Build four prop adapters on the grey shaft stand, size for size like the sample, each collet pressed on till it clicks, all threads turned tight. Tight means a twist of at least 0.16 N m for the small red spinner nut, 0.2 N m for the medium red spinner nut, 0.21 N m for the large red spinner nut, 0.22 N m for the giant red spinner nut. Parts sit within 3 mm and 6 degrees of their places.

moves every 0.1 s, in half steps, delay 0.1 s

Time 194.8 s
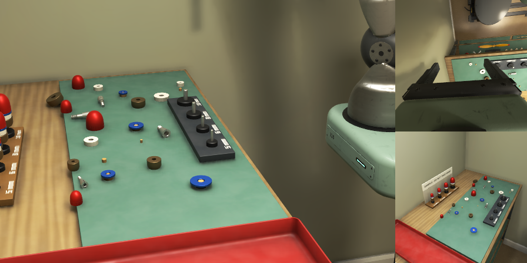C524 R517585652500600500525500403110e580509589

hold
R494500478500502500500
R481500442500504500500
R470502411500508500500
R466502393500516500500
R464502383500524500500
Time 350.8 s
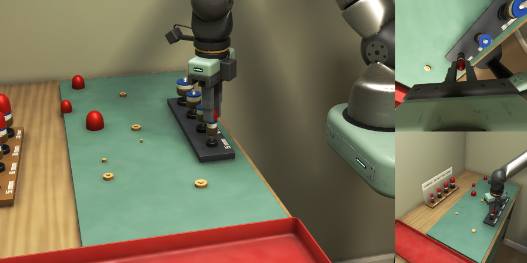C524 R509625535500600500563500578020e553525602

R500502500500608500500
R500502500500608500500
R500502500502608500500
R500502502502608500500e525476456
R500502502500608500500
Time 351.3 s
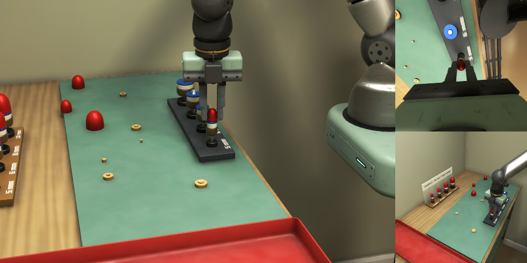C524 R509625535500600500599500484020e561516589

R500502500500608500500
R500502500502606500500
R500502500500606500500
R500502502500608500500e512492476
R500502500500608500500
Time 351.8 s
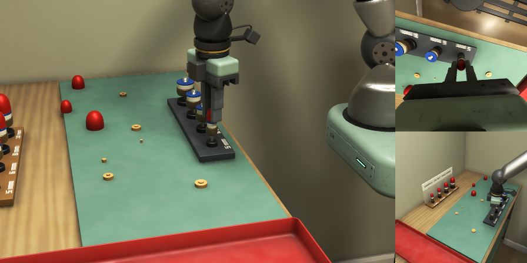C524 R509625535500600500536500407020e566512579

R500502500500608498500
R500502500500606500500
R500502500500606500500
R500502500500608500500
R500502500500608500500e506498488
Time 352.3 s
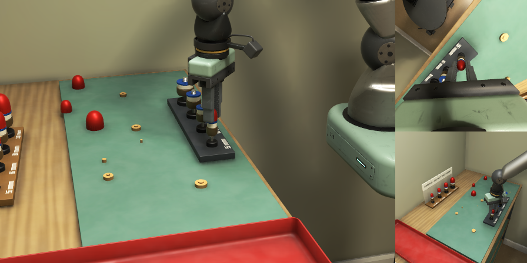C524 R509625535500600500437500422020e569510573

R500502500500608500500
R500502500500606500500
R500502500500608500500
R500502500500608500500
R500502500500608500500
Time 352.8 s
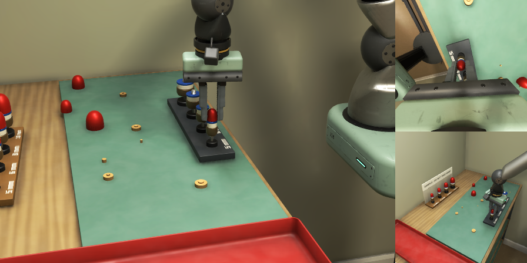C524 R509625535500600500401500515020e571510569

R500502500500608500500
R500502500500604500500
R500502500500570500500
R500502500500526500500
hold
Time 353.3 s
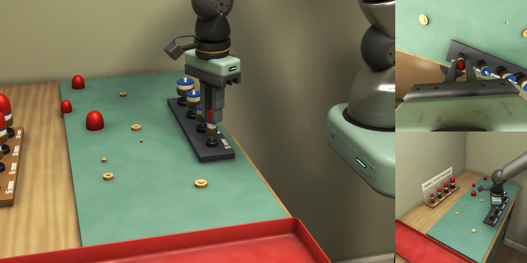C524 R509625535500600500437500577020e572510566

hold
R500502502500498500511
hold
R500500500
hold
R500500500500482500500e496500508
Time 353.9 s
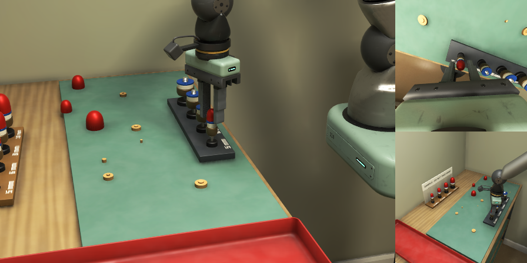C524 R509625535500600500436500577031e572510566

R500500500500440500500
R500500500500406500500
R500500498500394500500
R500500500500392500500
R500500500500392500500
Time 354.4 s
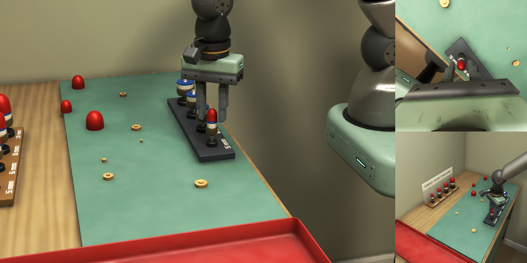C524 R509625535500600500401500515031e571510569

R500500500500392500500e492504520
R500500500500392500500
R500500500500394500500
R500500500500394500500
R500500500500392500500
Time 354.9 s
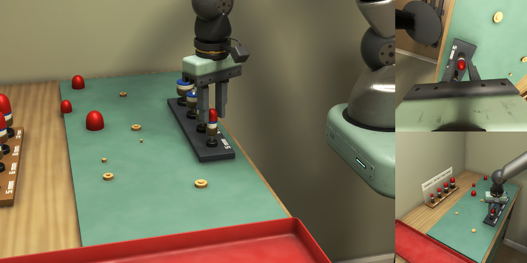C524 R509625535500600500437500422031e569511573

R500500500500392500500e486504524
R500500500500394500500
R500502502500394500500
R500502500500392500500
R500500500500392500500e483512532
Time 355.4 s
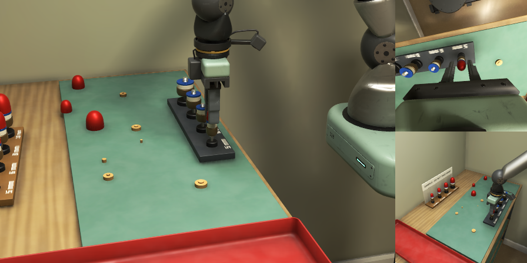C524 R509626535499600500536500407031e566512580

R500500500500394500500
R500500500500394500500
R500500500500392500500
R500500500500392500500e475522542
R500500500500392500500
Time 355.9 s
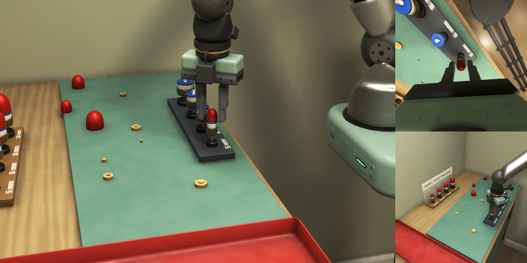C524 R509625535500600500599500484031e560516590

R500500500500394500500
R500500500500394500500
R500502500500392500500e467538551
R500502500500392500500
R500500500500392500500
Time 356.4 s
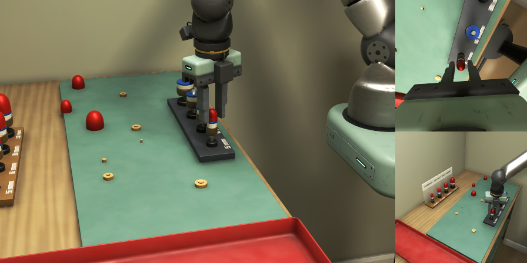C524 R509626535500600500563500577031e552526604

R500500500500410502469
R498500500500454500500
R500500498500488500500
hold
R500500500498518500500e502496500
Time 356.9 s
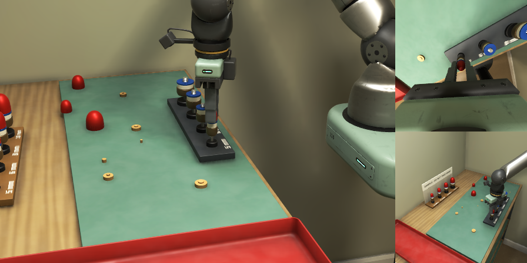C524 R509625535500600500516500599020e549530608

R500500500500560500500
R500500500500596500500
R500500500500608500500
R500500500500608500500e531464455
R500502500500606500500
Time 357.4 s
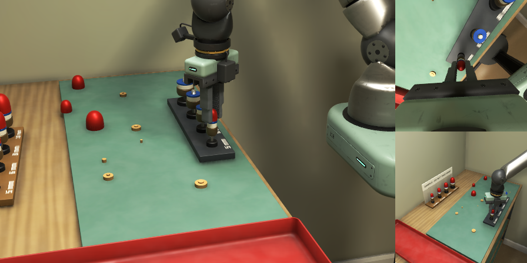C524 R509625535500600500578500563020e555521598

R500500500500608500500
R500500500502608500500
R500500500502606500500
R500500500500606500500e521484464
R500500500500608500500
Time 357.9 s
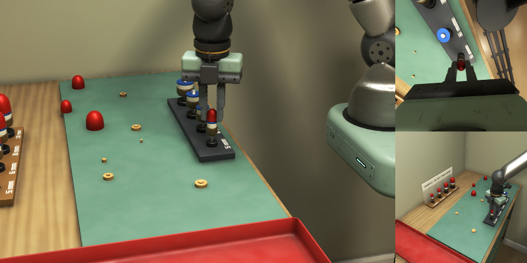C524 R509625535500600500593500464020e563514586

R500500500500608500500
R500500500500606500500
R500500500500606500500
R500500500500608500500
R500500500500608500500e508496484
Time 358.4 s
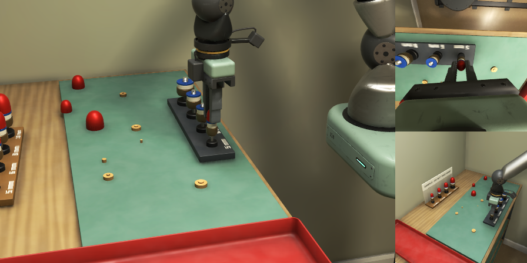C524 R509626535500600500516500401020e568511576

R500500500500608500500
R500500500500608500500
R500500500500608500500
R500500502500610500500
R500500502500610500500
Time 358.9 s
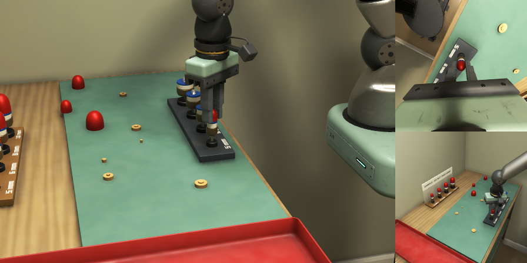C524 R509626535500600500423500436020e570510571

R500500500500608500500
R500500500500608500500
R500500500500608500500e504498492
R500500500500608500500
R500500500500608500500
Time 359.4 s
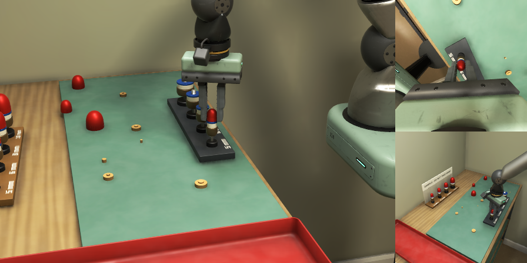C524 R509626535500600500406500534020e571510568

R500500500500592500500
R500500500500550500500
hold
hold
R500500500500500500512
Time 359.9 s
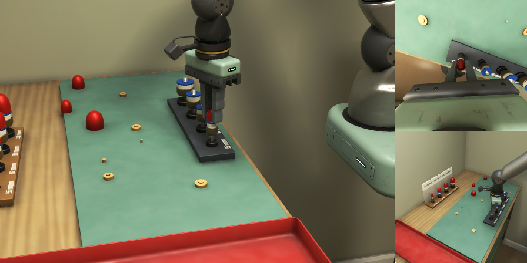C524 R509626535500600500436500577020e572510566

hold
hold
hold
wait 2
R496468504500496500500
R484440510500486500508
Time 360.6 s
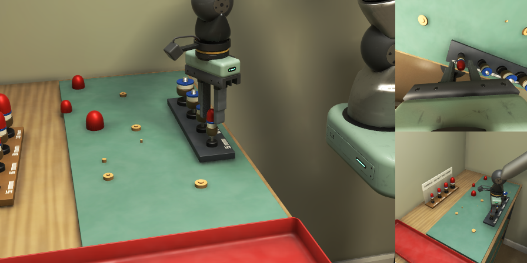C524 R509623535500600500436500576032e574509567

R451450533500450500500
R413476556500414500500
R395496568500400500500e429526537
R397506570500396500500
R395514570500396500500
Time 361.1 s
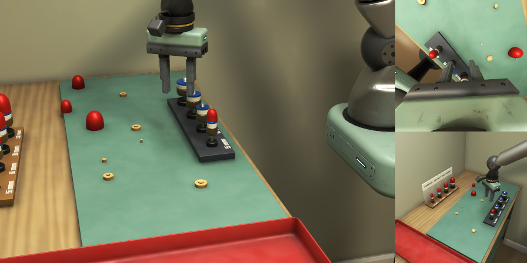C524 R487616550500600500401500511040e562514574

R395518568500396502500
R397520568500396502500
R397520568500398500500e423566559
R397524568500398500500
R397526570500398502500
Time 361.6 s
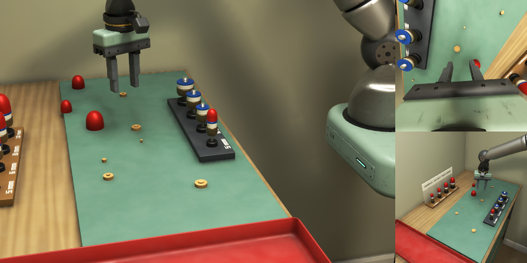C524 R457622569501600500437500422040e539531589

R399528566500398502500
R399530566500398502500
R401534562500402502500
R411536556500412502500
R435536539502436502500
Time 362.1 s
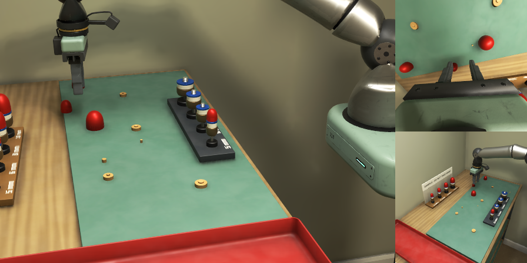C524 R430630587501600499526499403040e519561596

R460532523502460502500
R482518508502480502500
hold
hold
hold
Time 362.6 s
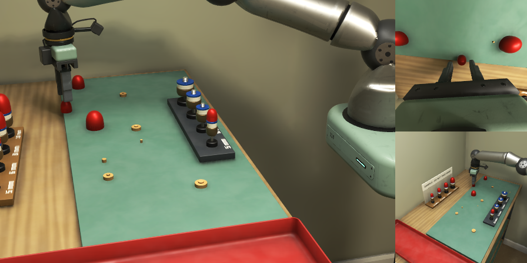C524 R425635590500600500543500410040e515570594

R500518496
R500534496
R500536498
R500526500
R500516500
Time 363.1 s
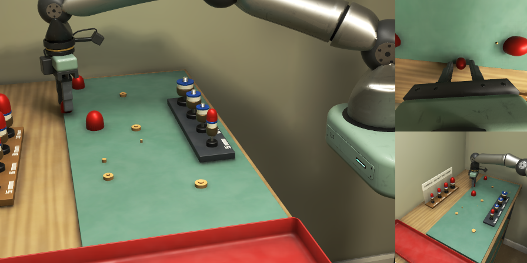C524 R425642590500600500543500410040e515572594

R498508498
R500504498
hold
hold
R500498502498500500460
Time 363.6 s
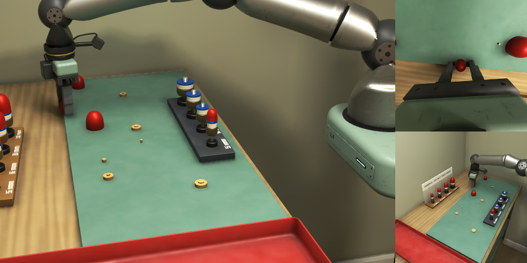C524 R425643590500600500543500410040e514572594

hold
R500500500500500500500
hold
hold
hold
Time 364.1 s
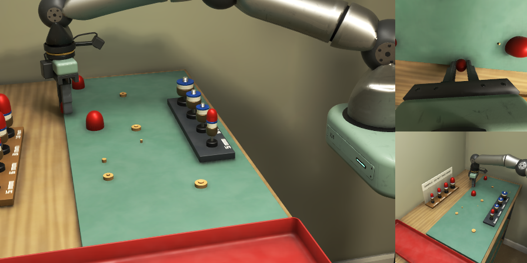C524 R425643590500600500543500410025e514572594

R518480492500480500500e514472518
R540460481500456500500e531438531
R563452471500428500500e547418539
R581462460500404500500
R591468458500396500500
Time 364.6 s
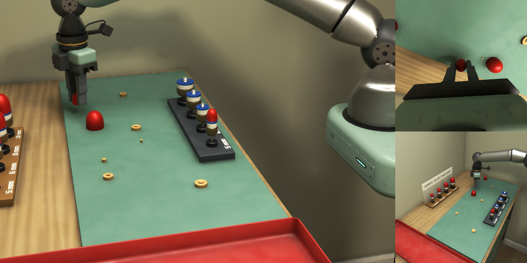C524 R438634584499600500583501444025e524555603

R593470456500396498500
R591472456500394498500e555448535
R591474458498394498500e553460537
R591476458498394498500e551464531
R591478456500394498500e549470529
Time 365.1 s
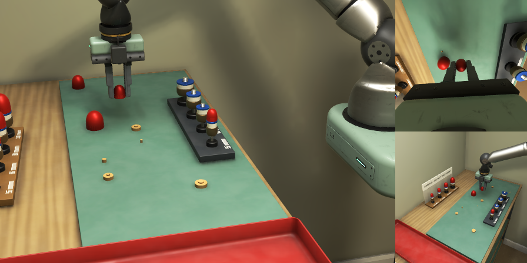C524 R464627572500600500591500542025e540540612

R591480456500394500500e545476529
R589480458498396500500e543482529
R589480458500396498500e537490529
R591484458500394498500
R589488456498396498500
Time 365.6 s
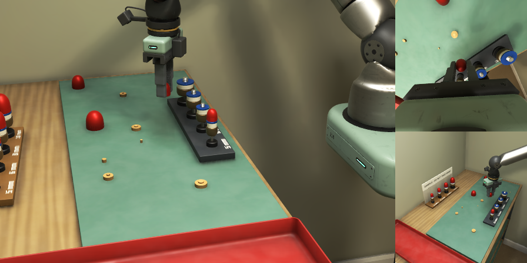C524 R490622560499600500511500599025e552535620

R583492460500402498500
R563506471500424498500
R540516481498452498500
R518512490498478498500e492516512
R506502496500494500500e494508506
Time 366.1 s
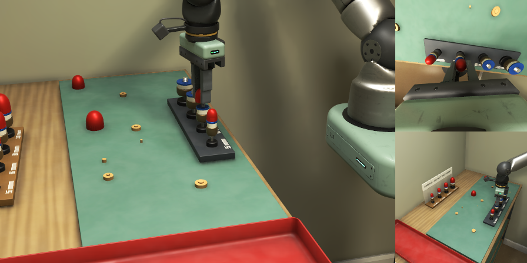C524 R505623553500600500452500588025e553538625

Re498502502
hold
hold
R500502500
R500504500
R500508500
